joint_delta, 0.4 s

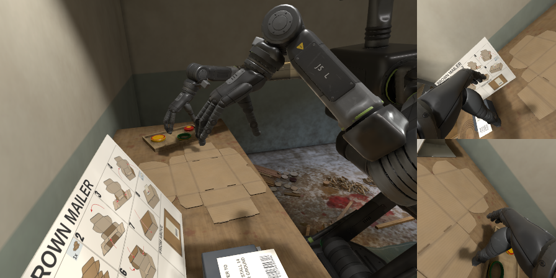R joints 84 43 -71 79 72 -68 13, 621 -234 924, -8 -4 -100, 93 37 -8, 96, tips 15 -12 123, 21 106 124, 4 106 125, -13 107 122, -28 104 102. L joints 79 46 -39 108 60 -105 42, 512 253 1073, 0 0 -100, -100 0 0, 96, tips 15 12 123, 21 -106 124, 4 -106 125, -13 -107 122, -28 -104 102. Torso joints 248. Base. Camera 595 757 1277, -7 -92 -39, -99 10 -6

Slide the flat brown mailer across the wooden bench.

R500509496491515458507500t500500500i500500500r500500500l500500500 B500500500
